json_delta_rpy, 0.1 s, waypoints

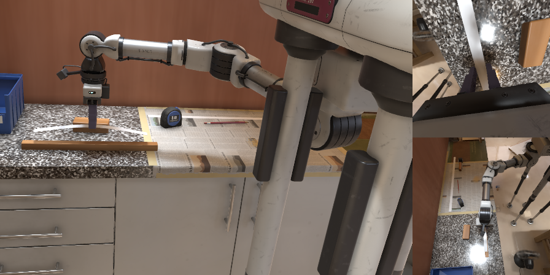R 652 497 82, 0 1 -100, 100 -2 0, 23. Camera -533 463 542, 90 -23 -38, -21 -97 10

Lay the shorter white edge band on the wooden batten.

{"arm": {"position": {"x": -4.8, "y": 0.9, "z": -30.0}, "grip": 0.18}}
